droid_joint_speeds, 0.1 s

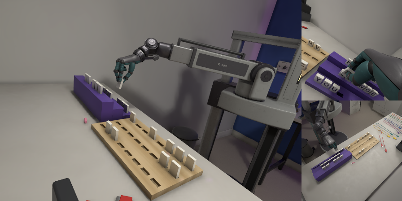R joints 56 93 81 41 -56 -48, 529 -486 973, 31 0 -95, 90 -32 29, 5, tips 15 36 122, 24 56 122, 6 56 123, -8 29 65, -17 31 57. Torso joints 596. Base. Camera 1192 92 1200, -81 -49 -33, -56 81 17

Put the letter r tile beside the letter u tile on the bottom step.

[0.23, -0.30, 0.034, 0.38, 0.11, -0.49, 1.00, 0.000, 0.000, 0.000, 0.000, 0.000, 0.000, 0.000, 0.000, 0.000, 0.000, 0.000, 0.000, 0.000, 0.000, 0.000, 0.000, 0.000, 0.000, 0.00]
